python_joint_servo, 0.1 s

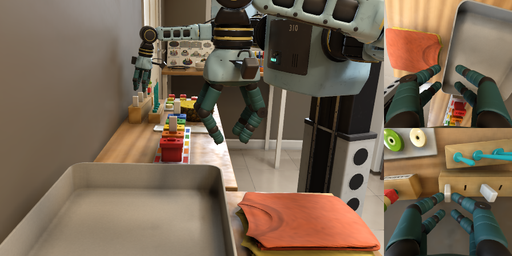R joints 97 92 -99 89 86 -78 -69, 427 -574 108, 16 -7 -98, 41 91 0, 11, tips 19 -14 131, 19 13 131, -19 13 131, -19 -13 131. L joints 92 69 -79 98 -87 103 20, 467 361 200, 0 0 -100, 99 -16 0, 25, tips 19 21 131, 19 -21 131, -19 -20 131, -19 21 131. Torso joints 705. Base. Camera 702 835 367, -32 -90 -29, -94 34 1
right.servo_j([1.686, 1.608, -1.735, 1.547, 1.504, -1.355, -1.197])
right.gripper.move(0.011)
right.move_thumb(0.019, -0.014, 0.131)
right.move_index(0.019, 0.013, 0.131)
right.move_middle(-0.019, 0.013, 0.131)
right.move_ring(-0.019, -0.013, 0.131)
left.servo_j([1.612, 1.209, -1.384, 1.716, -1.523, 1.790, 0.349])
left.gripper.move(0.025)
left.move_thumb(0.019, 0.021, 0.131)
left.move_index(0.019, -0.021, 0.131)
left.move_middle(-0.019, -0.020, 0.131)
left.move_ring(-0.019, 0.021, 0.131)
torso.move(0.705)
base.move(0.000, 0.000, 0.000)

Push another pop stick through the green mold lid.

right.servo_j([1.706, 1.611, -1.707, 1.551, 1.502, -1.402, -1.199])
right.gripper.move(0.000)
right.move_thumb(0.019, -0.011, 0.130)
right.move_index(0.019, 0.007, 0.129)
right.move_middle(-0.019, 0.008, 0.129)
right.move_ring(-0.019, -0.008, 0.129)
left.move_thumb(0.019, 0.020, 0.131)
left.move_index(0.019, -0.020, 0.131)
left.move_ring(-0.019, 0.020, 0.130)
